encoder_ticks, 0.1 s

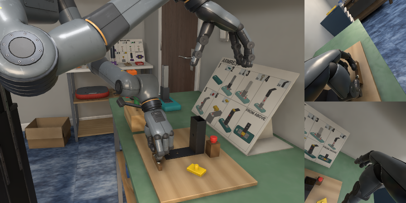R joints 24 25 -26 113 13 -91 39, 588 -147 323, 0 0 -100, 100 0 0, 96, tips 17 -13 122, 29 106 124, 6 107 125, -18 107 121. L joints 17 12 -58 83 27 -44 -11, 441 -94 31, 1 -1 -100, -42 91 -1, 12, tips 17 -27 108, 26 -66 109, 6 -44 75, -13 -41 67. Torso joints 858. Camera 405 -678 400, 4 95 -32, 100 -4 -1
2325,2334,1753,3334,2197,1015,2487,96,17,-13,122,29,106,124,6,107,125,-18,107,121,2239,2183,1393,2987,2351,1546,1928,12,17,-27,108,26,-66,109,6,-44,75,-13,-41,67,858

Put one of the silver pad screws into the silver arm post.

2326,2334,1753,3333,2197,1015,2487,96,17,-13,122,29,106,124,6,107,125,-18,107,121,2241,2179,1391,2972,2353,1557,1923,12,17,-27,108,26,-66,108,6,-44,75,-13,-41,67,858
